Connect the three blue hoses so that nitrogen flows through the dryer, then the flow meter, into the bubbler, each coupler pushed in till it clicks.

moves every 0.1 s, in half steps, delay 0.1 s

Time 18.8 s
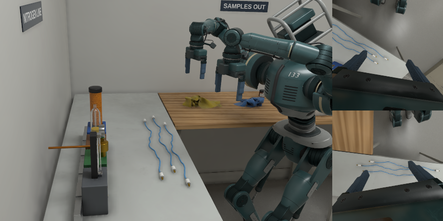C520 R538598645500600501551500414110e571546712 L562593552500600501551501414110e630550525

hold
B503502498
B512505491
B524510482
B536516474
B546520467
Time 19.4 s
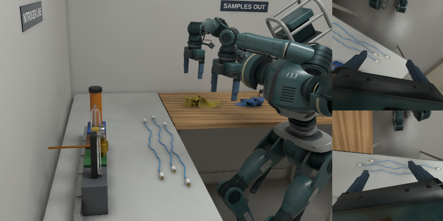C520 R533598642500600501547500412110e569546708 L553592549500600500547500412110e620550519

B554523462
B558524458
B559525457
B558524458
B555523461
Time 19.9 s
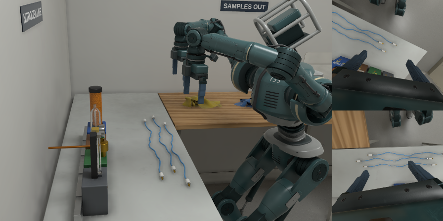C520 R518598636501600501534500406110e563546697 L525593541500600501534501406110e592550503

B548520465
B539517471
B528512479
B517507488
hold
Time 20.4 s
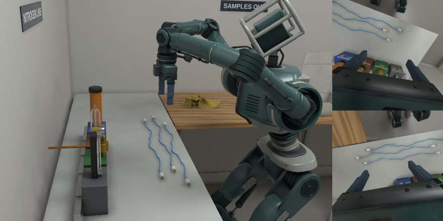C520 R505598632501600501524500403110e557546688 L502593537500600501524501403110e561550492

hold
hold
hold
hold
hold
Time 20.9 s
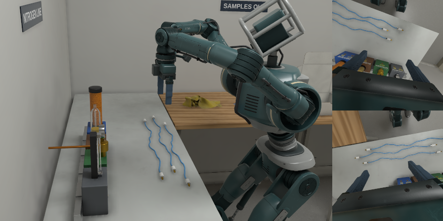C520 R505598632501600501524500403110e556546687 L502593537500600501524501403110e560550491

hold
R506524523502514501492 L500510500497480501497
R512552547504530501479 L499522502496458499492
R520574568504542501500 L498532503491438499500
R522586579505550503475 L498538503489424502495
R523592585507552504500 L499542502488418504500e499488519
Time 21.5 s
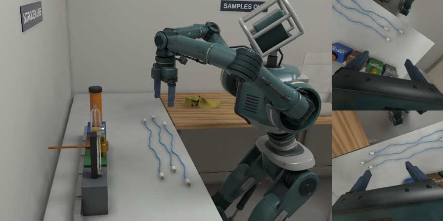C520 R508610643500600503501503400087e561557697 L502598537501600496555496417098e559550493

R522588582507550504480 L499540502489420505495
R519570565506540502500 L499530502492436504500
R513552545504530501500e518588531 L500522500492454504500
R510540535503524502500e522548517 L500518500495462504500
R510538535503522502500e533488505 L500518500495464504500
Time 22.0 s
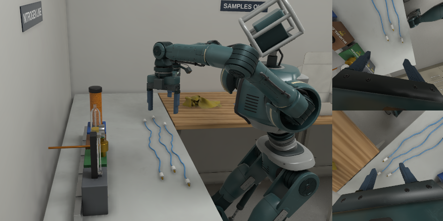C520 R513628660499600508464507407063e568579708 L501606538502599488592493461092e558548497

R512544544505526503487e543446497 L500520500494458506494
R518564560505538503500e549432492 L500528500490442508500
R520582575506550506484e544444491 L498536503488428511495
R520590583506562509500 L498540503488422514500
R513586574507574512491 L499542502487418516495
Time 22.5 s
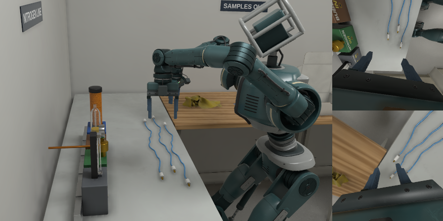C520 R517645675498599512434508425038e578566707 L501614538503598481599499512081e557547503

R497566551509588516500 L499542502486418517500
R482544524509596518500 L497542501485418519495
R468524501509600523500 L497542501487418520500e486510524
R461508486509600525500 L499540502487420523495e482520517
R458502480508600527500 L498540503486420524500e480526513
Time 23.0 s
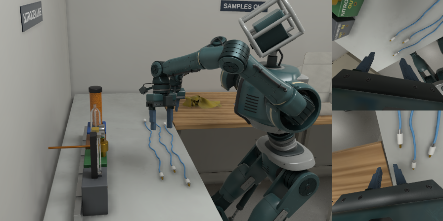C520 R514658684497598522401499489032e574571708 L501624539505596473569516570071e554548510

R458502477507600529500 L499542504485420526494e478530514
R458502477507600533500 L498542503485420526500e480528516
R458502480506598535500 L499540502484422528495e481528518
R458500480506596538500 L499540502485422531500e481530518
R458500477506596538500e453596469 L499542504483424532495e482532517
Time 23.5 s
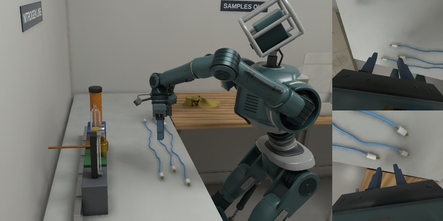C520 R502658678494594534441470575032e561603707 L500636540507592462492538592055e548557515

R458500477505596539500 L498540503483424532500e480538513
R457500478506594542500e452550464 L498540503484424535495e481540514
R459504478506592545500e453528466 L498542503485424538500e482544509
R459500478504592548500e451508470 L498540503483426539495e482548509
R459500478503590550500e452496471 L498540503483426539500e484544513
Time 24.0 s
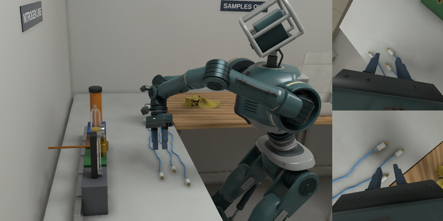C520 R491659671492589545531459586032e549615697 L500647540508588453425536556041e543568518

R457500478505590551500e452492471 L499540502483428539495e486546514
R458502477503588553500e452488468 L499540504482430541500e488544518
R461500479502582552500e458486470 L499538504483436539497e492544516
R468500483501568546500e466484475 L498528503487448534500e494534513
R477500487501550534500e476490482 L499520502492464523500
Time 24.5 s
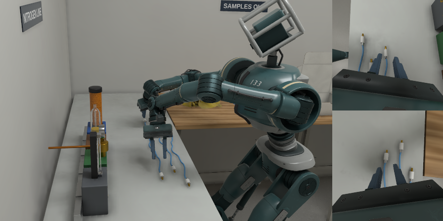C520 R481659666491584554591485539032e538613690 L500656541509583446401511500032e540578521

R487500494501526517500 L500510500497482512500
L500504500498494503500
L500500500
L500500500500500500500
hold
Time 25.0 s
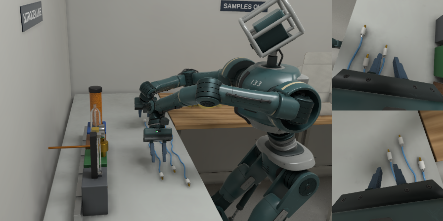C520 R478659665490582557599500517032e535612688 L499659541510582443401500483032e539581523

R503504507 L502504497
R506516530 L507518490
R506530549499500502500 L512534482
R503540553 L514544476
R500544543 L512544474
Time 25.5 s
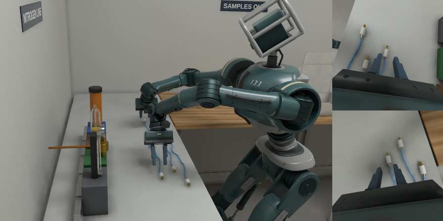C520 R479663672490582556598500517032e540611692 L501664539510582443401500483032e539583520

R497542534 L508538481e500524478
R497536522 L504528486e499528480
R498520511 Le499520487
hold
hold
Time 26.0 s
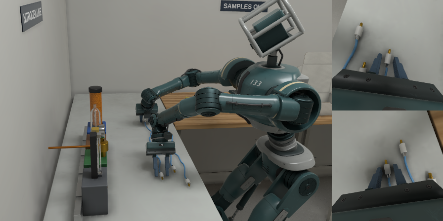C520 R478672678490582556598500517032e542612693 L503671535510582443401500483032e539588517

R500498500502500501468 L499502497503500499468
hold
L498502499500500500500
hold
L500502500
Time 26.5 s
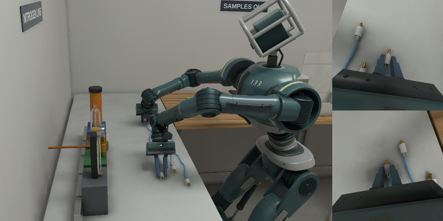C520 R478671678489582557598501517015e541612693 L503671535510582444402500483015e539588516

hold
hold
hold
R498466496500492500500 L498466499500508500500
R495430489500480500500 L494432498500518500500
R487414462500464500500 L480416494500534500500
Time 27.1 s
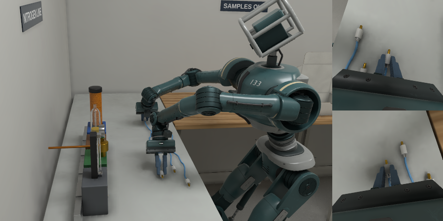C520 R478667677487582556598501522014e542612694 L502666534507582444401500487014e539586516

R478426432500450500500 L466428490500550500500
R469446410501442498500 L456446487500560500500
R465462397500440500500 L450462488500562500500
R465474390500438500500 L449476490501562498500
R466482389500436500500 L449484490501562498500
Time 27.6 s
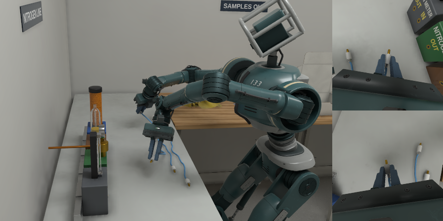C520 R470651654461582542573500569014e537608690 L491651532478583448408500540014e543571507

R466490389502436501500 L449490490500562500500
R466496389501438503500 L451498491500562500500e514488464
R469506388500438500500 L452506492500562500500
R469514388500438500500e473504468 L454512493502562501500
R469520388500438500500 L456520495503562499500
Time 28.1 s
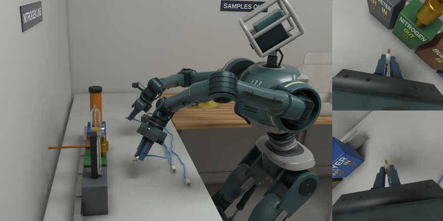C520 R461651624444582514523499597014e529611681 L478651529453583469444500583014e547570497

R470524394500440500500 L453526495500560500500
R468536411498448499500 L453536495500552500500
R464544435497460501500 L455544496500542500500
R467536463499478502500 L462534496502524501500e495544489
R474518488500492500500 L471516497e496534495
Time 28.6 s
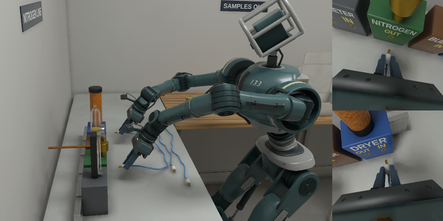C520 R453660603443582490482500598014e524614672 L466660528445583491483500598014e547579490

R486506500 L485504497e496522499
L496500499
hold
R500500500
R497500501 L498498499
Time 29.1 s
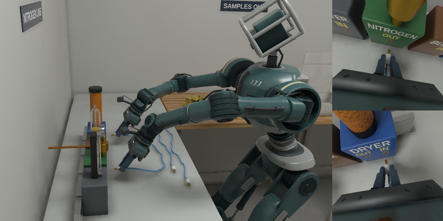C520 R451660603444582490482500598014e523615671 L464660527444583491483499599014e547582490

R487502501 L484498494498500499500
R476504501 L473498490
R476504501 L475500491
R481502499 L482500495
R485498497 L485500497499502502500
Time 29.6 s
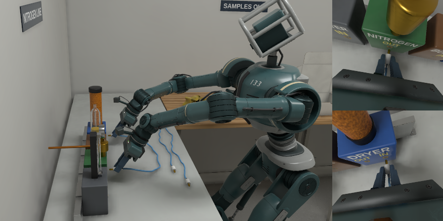C520 R446661603444582490482500598014e522615669 L459660525445583490483500598014e546584492

R485498497499500502500 L482500498
R482500498 L481500497501500503500
R479498498499500504500 L481498497499500504500
R475496498500500507500 L477496495
R471496497 L471496493498500506500
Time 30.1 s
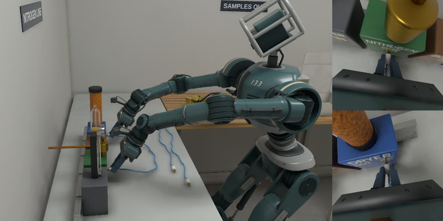C520 R443661602443582490482500598014e521615666 L456660524444583490483501599014e545586494

R469494499498500506500 L468494493500500507500
R463494497497500508500 L462494492499500509500
R461494498498500511500 L461494491
R461494498 L458494491
R467494500 L462494492501500510500
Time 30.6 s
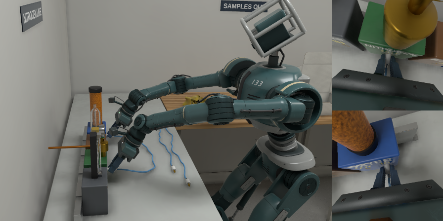C520 R442661602444582489481500598014e520615665 L454660524445583489483501599014e544587496

R468494498 L467494492
R477494499499500509500 L474494495500500507500
R488496499498500506500 L485496497499502504500
R497496501499500502500 L496496499502502501500
R504498501500500500500 L502498501503500499500
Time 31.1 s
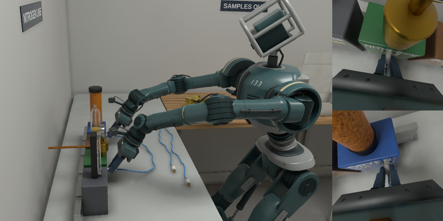C520 R442661602444582489481500598014e520615665 L454660524445583490483501599014e544587495

R504498501 L503498502
R504498501
hold
hold
R504498501500500500518 L503498502500500500518
hold
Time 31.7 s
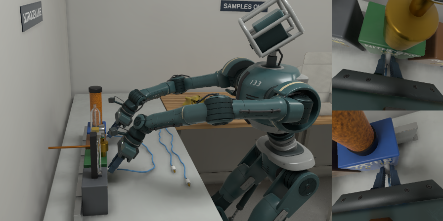C520 R442661602444582489481500598020e521615666 L455660524445583490483500598018e544586494

hold
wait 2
L500500500
hold
hold
R517474507500502500500 L518476505
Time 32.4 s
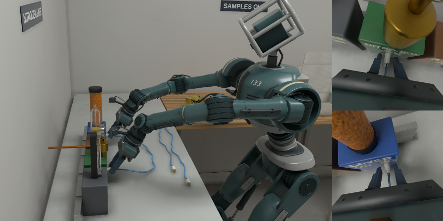C520 R442661602444582489481500598032e521615666 L455660525445583490483500598032e544586494

R537452517500508500500 L537452510500494500500e513452484
R552448544500522500500 L556448518500476500500e510440499
R558464572500538500500 L568466528498460499500
R555484591498550499500 L569482534498448499500
R552498599498556499500 L566494534498442499500
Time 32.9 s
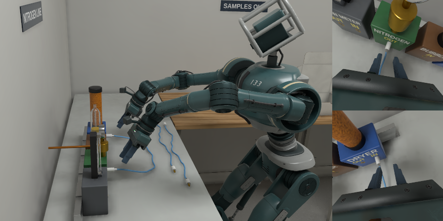C520 R455651616442582503506500600032e526611677 L469650531449583477459500591032e546574496

R551504604501558498500e531490544 L562502536500442500500
R553506605501560498500e532488543 L564506538500442500500
R554508603501560498500 L564506538500442500500
R554512603498558499500 L566508539498442499500
R554512603500558500500 L566510539497442501500
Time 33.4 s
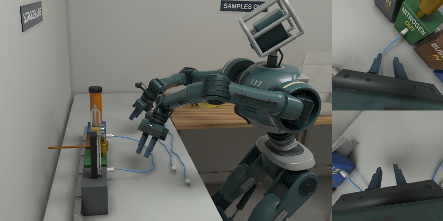C520 R469652643452582532556500583032e535609689 L486651541468583454418501558032e542574510

R555514601501558498500 L567510540499442502500
R557514598501558498500 L567512540500442500500
R557514598500558500500 L566514541500442500500
R557516598500558500500 L565514543499442502500
R555516594498556499500 L564516540499444502500
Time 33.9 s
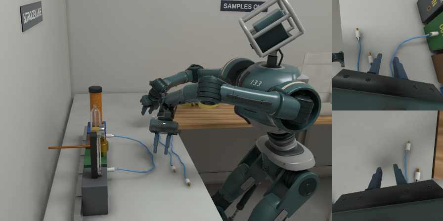C520 R484656670475582552590500543032e546606698 L504655552495582443400500508032e539580523

R546512579498546499500 L554514534500454500500
R535510556501534498500 L540510527500466500500
R519506529501520498500 L523506515500480500500
R507502512 L507502504
hold
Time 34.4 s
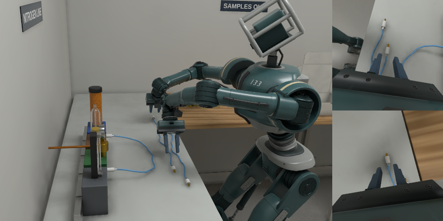C520 R491658682490582556598500517032e552604702 L513657558511582443402500481032e539584528

hold
R497518512 L502518487
R494536527 L505538474502502501500
R493548536 L506552466
R493550536 L505552467
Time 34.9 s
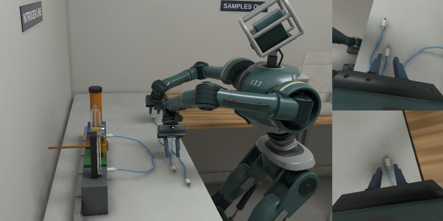C520 R490664687490582556598500518032e553604702 L513663553510582444402500482032e539587524

R493544529 L504546472501500498500
R496534521 L504534479
R498520511 L502520489
hold
L500502500
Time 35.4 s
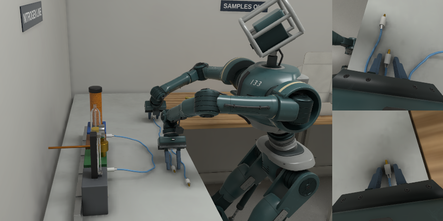C520 R489672692490582556598500518032e553605703 L514671549510582444402500482032e538590521

hold
R500500500500500500468 L500502500500500500468
hold
hold
hold
hold
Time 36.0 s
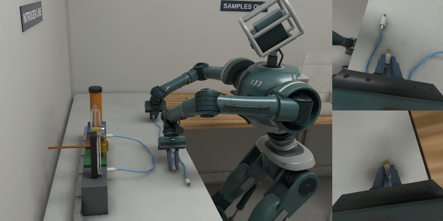C520 R489672692490582556598500518015e553605703 L514671549511582444402501482014e539590521

hold
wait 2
R498464496500492500500 L497472498502508501500
R494430487500482500500 L493442493500516500500
R483418453500468500500 L481424478500530500500
R470432418500456500500 L466426461500542500500
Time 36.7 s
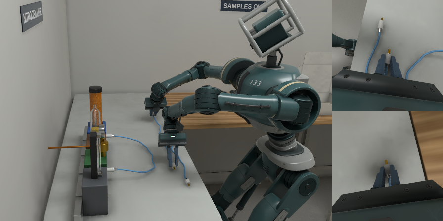C520 R488662690485582555596500527014e555602704 L513663548506582444400500491014e539583517

R460450390502448501500e461508479 L453444445500550500500e517438449
R458466376502446501500 L447462436500554500500
R456476370500446500500 L442474432500556500500
R456482370498448499500 L442480432500554500500
R458486369500448500500 L442486435500554500500
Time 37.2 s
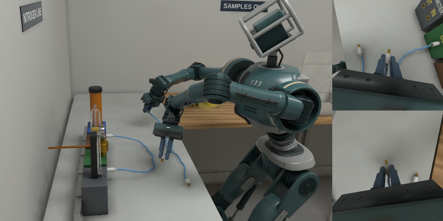C520 R478652659462582542574500568014e542607695 L500651532479583448407500537014e545571501

R459490367500446500500 L444492436500556500500
R459498367500446500500 L444498436500556500500
R457504366500446500500 L444504436500556500500
R459512367500446500500e453512437 L445510437500556500500
R460516368499446502500 L447516439502556501500
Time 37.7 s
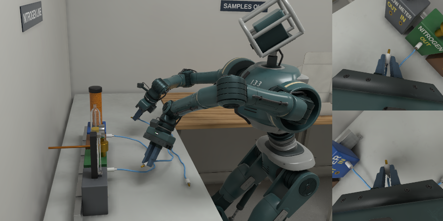C520 R468651627448582522538499593014e530612682 L487650517458583462433500574014e552570486

R460518368499446502500 L446520440502556501500e536536435
R463524372498448499500 L447524443500554500500e528546447
R460534397498456499500 L449534454500546500500e517540468
R459542427499466502500 L453538469501534503500
R465534462499480502500 L461532483499518502500
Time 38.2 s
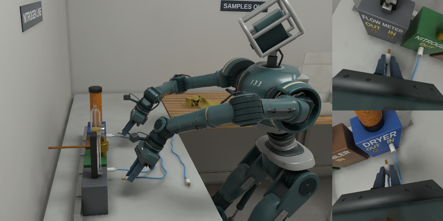C520 R457658592444583494489499599014e520616662 L472657500445583488478499597014e559580472

R473516487 L471516493500506500500
R483506501 L486502500
hold
L499500502
hold
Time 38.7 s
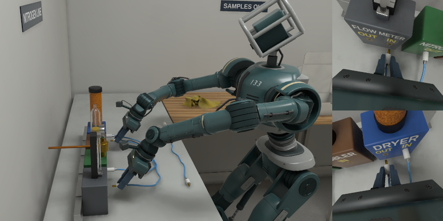C520 R452661589444582491483500599014e519617660 L467661499444582491483499598014e557583473

hold
R490502501 L492500497500502500500
R478504500498498499500 L483500493499502502500
R472502498 L478500493
R477500499499500502500 L479500496
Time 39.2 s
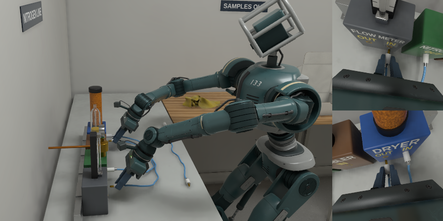C520 R448662589444582490482500598014e518617658 L464661498444582491483500599014e556584475

R479498498 L480498494499500502500
R481500497499500504500 L480500494498500503500
R475498498 L477500495499500504500
R472498498501500506500 L474498495499500504500
R469498499500500507500 L469498492498500506500
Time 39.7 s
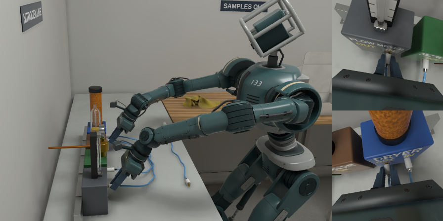C520 R445662588444582490482500598014e518617656 L461661497443582490484500599014e555586477

R465498498 L465498491
R462496499 L467498492500500507500
R465496498497502508500 L465498491
hold
R467496500
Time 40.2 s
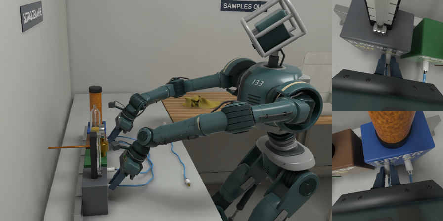C520 R444662588444582490482500598014e517616654 L460661497444582491484500599014e554587478

R477498499498500506500 L476498493498500506500
R487498501499500504500 L485500497499500504500
R497500501501500503500 L496500499499500502500
R504500501500500500500 L502502501500502500500e501494498
R504500501 L503502502e500494500
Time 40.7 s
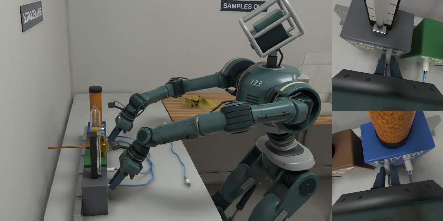C520 R444662588444582490482500598014e517616655 L460661497444582490483501599014e554586477

hold
hold
L503502502501500498500
L503502502
hold
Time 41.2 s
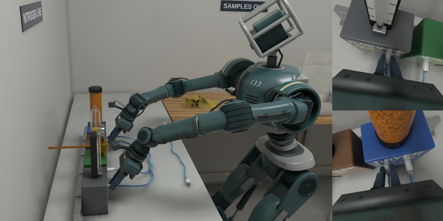C520 R444662588444582490482500598014e517616656 L460661497444582490483500599014e554585477

hold
L496500499499500502500
L487498498499500504500
L479496496498502506500
L471496493500502507500
L466494490499500512500
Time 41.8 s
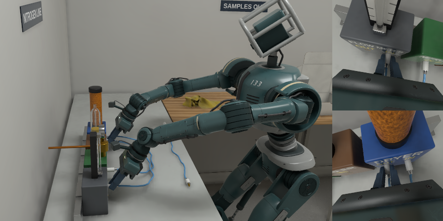C520 R444662588444582490482500598014e517617655 L460661497444582490483500599014e554585477

R507500500 L462492489498500513500
hold
hold
L472494491499502509500
L483496496499502504500
